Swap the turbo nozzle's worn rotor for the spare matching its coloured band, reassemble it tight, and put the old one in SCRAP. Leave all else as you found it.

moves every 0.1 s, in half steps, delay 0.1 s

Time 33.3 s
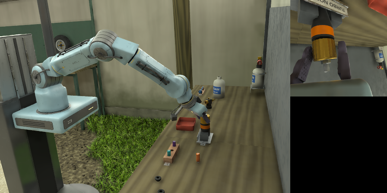C518 R558609511552582524457500590047e462522497

R529500507
R517500485
R493500475
R471500477
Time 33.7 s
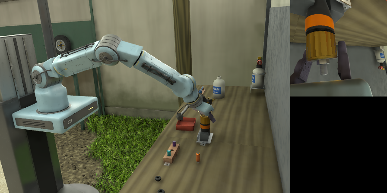C518 R563609511551582525456500590045e466527500

R460500476
R463500477
R472500495
R483500515
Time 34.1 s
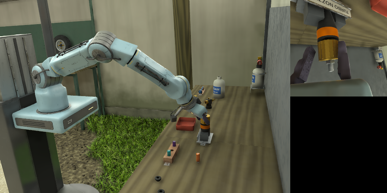C518 R555610508552582525457500590045e461523495

R507498527
R528500526
R538502527
R538502525
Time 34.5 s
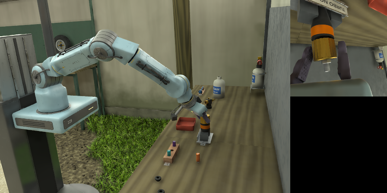C518 R558609511552582524457500590047e462522497

R531500506
R517500487
R493500475
R471500477
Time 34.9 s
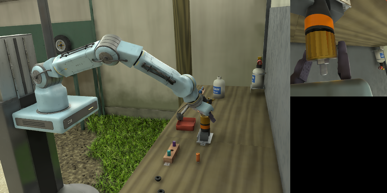C518 R563609512551582525456500590045e466527500

R460500476
R461500478
R470498496
R484498517
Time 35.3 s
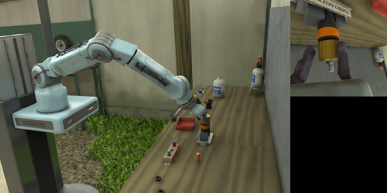C518 R554609508552582525457500590045e460522494

R507500527
R529500523
R541502528
R538502525
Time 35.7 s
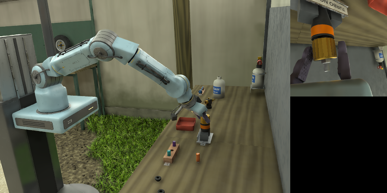C518 R559609512552582524457500590047e464524499

R528500505
R517500487
R490502480
R469500484
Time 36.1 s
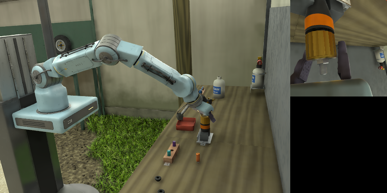C518 R563609512551582525456500590045e466527500

R475498490
hold
hold
hold
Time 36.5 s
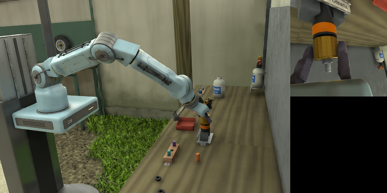C518 R559609510552582525457500590045e463524497

R500500500500500500486
hold
hold
hold
hold
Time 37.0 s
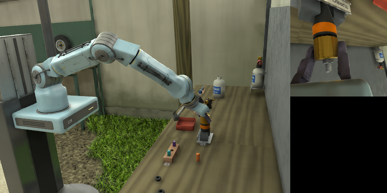C518 R559609510552582525457500590040e463525497

hold
hold
R498498501500496500500
R498494499500492500500
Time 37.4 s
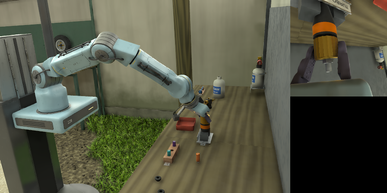C518 R559609510552582525457500590040e463524497

R496494499500490500500
R496494499500488500500
R498496499500492500500
hold
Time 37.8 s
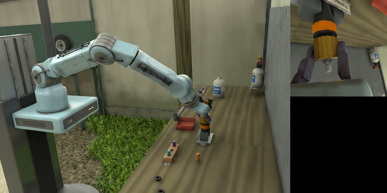C518 R558609510549582529449500586040e462526495

hold
R498482501
R498468501
R499456504500502500500
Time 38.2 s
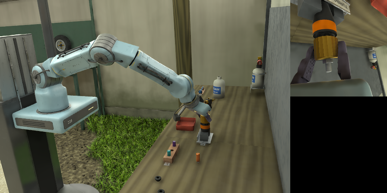C518 R558608510549582529449500586040e462525495

R503458512499506502500
R508470529494514510500
R511488547490522517500
R514506560487528528500
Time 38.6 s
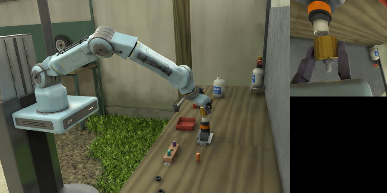C518 R559599513548584525454500589040e463518501

R516518566485530535500
R519526578487532535500
R522536587491534527500
R522544589496536507500
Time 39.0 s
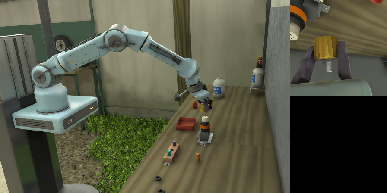C518 R563604529529596507478499598040e475522532

R524548587499536488500
R522546579500532471500
R521544571498530463500
R516542560497528466500
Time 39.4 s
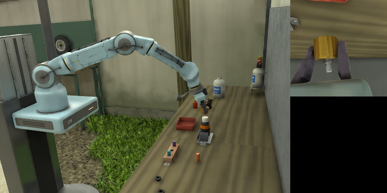C518 R568614548540592498503500600040e478525550

R514540552496524470500
R514536542497520480500
R511534532497516490500
R505532519499510496500
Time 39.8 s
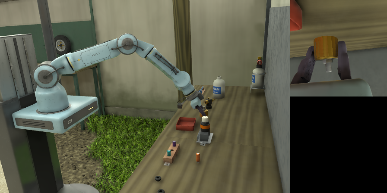C518 R571622558555583489519500598040e478530565

R500526508
R500518500499500498500
R499514498
hold
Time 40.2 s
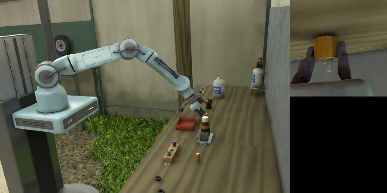C518 R572629560556582487523500597040e478537570

R500500500
hold
hold
R500502500500500500514
hold
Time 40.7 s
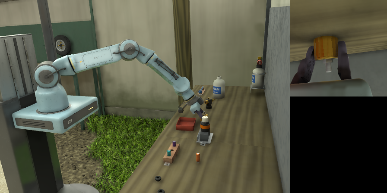C518 R572629560556582487523500597041e478537570

hold
hold
hold
hold
R501484504
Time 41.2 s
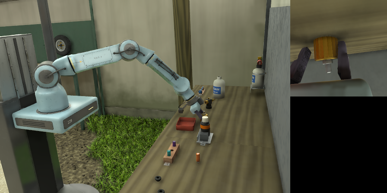C518 R572629560556582487523500597054e478538570

R502468508
R500452506
R498446501
R498444492501500504500
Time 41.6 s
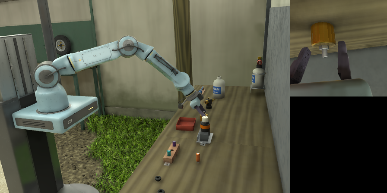C518 R572622561556582487523500597054e477533570

R497454480502500506483
R492460455503500512500
R486460433505500517500
R483462414505500519500
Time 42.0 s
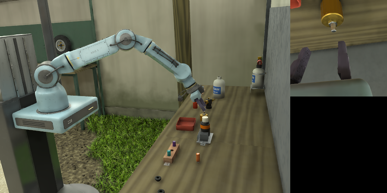C518 R570611554551585488523500597054e476524564

R480466406504500522500
R481468401504498522500
R481472400506498521500
R479480402505500519500
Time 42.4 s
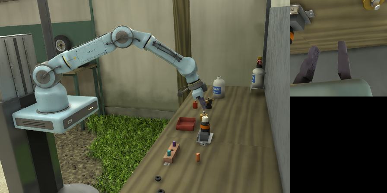C518 R566603531535593492523500597037e475519542

R482486410505500517500
R485492423505500517500
R487500437504500515500
R491510459503500510500
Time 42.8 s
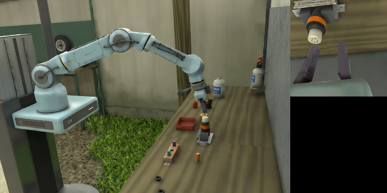C518 R562601515524597494523500597037e475521533

R495512472502500506500
R497510488
R499504496
hold
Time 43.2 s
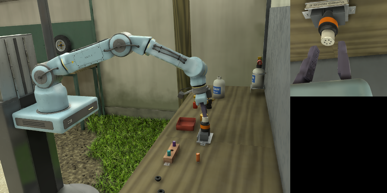C518 R561603510520598496523500597037e476525528

hold
R501510498
R501520496
R500526492
R498524492
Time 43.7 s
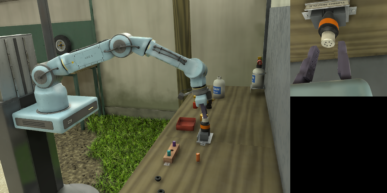C518 R561605509520598496523500597037e476527528

R499518496
R499508498
R499502498498500501500
hold
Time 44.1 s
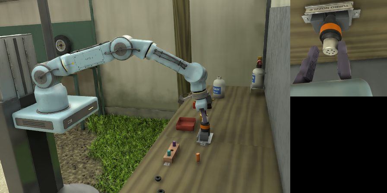C518 R561609508520598496523500597037e477529527

hold
R500500500500500500484
hold
hold
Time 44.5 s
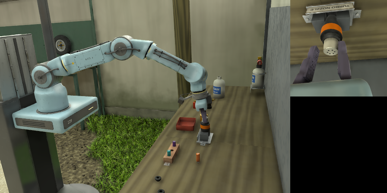C518 R561609508520598495523501597032e477529527

hold
R500502500500500500493
hold
hold
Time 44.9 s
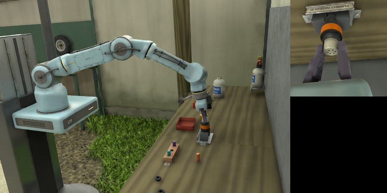C518 R561609508520598495523500597024e477529527

hold
R500486500
R501472502
R502460506
R503462512
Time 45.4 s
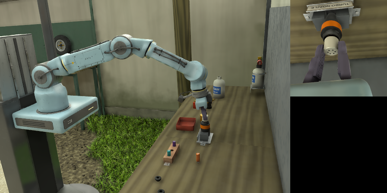C518 R561606508520598495523500597024e476527528

R507480531
R508502554
R511528572
R511546578
